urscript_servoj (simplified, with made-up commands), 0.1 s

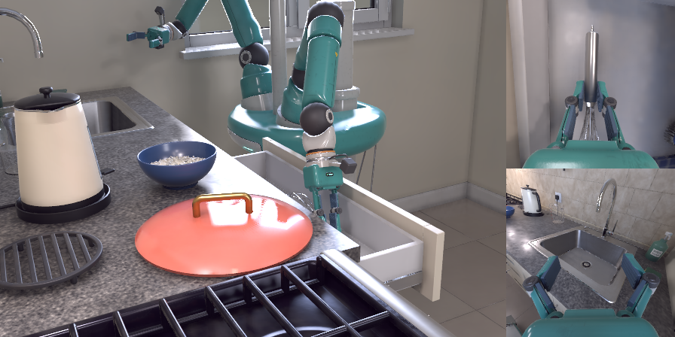R joints 57 5 120 79 80 27, 427 -388 1116, 84 54 -7, 55 -81 20, 96. L joints 60 35 86 -40 22 63, 328 734 818, 12 40 -91, 99 1 13, 19. Torso joints 522. Camera 903 1650 1339, -38 -86 -33, -91 42 -5
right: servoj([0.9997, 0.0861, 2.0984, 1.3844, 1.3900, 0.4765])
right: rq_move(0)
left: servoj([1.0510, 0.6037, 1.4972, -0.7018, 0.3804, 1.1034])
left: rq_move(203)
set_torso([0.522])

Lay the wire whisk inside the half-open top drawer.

right: servoj([0.9999, 0.0869, 2.0982, 1.3848, 1.3902, 0.4759])
left: servoj([1.0587, 0.6541, 1.4927, -0.7755, 0.3397, 1.1775])
left: rq_move(254)
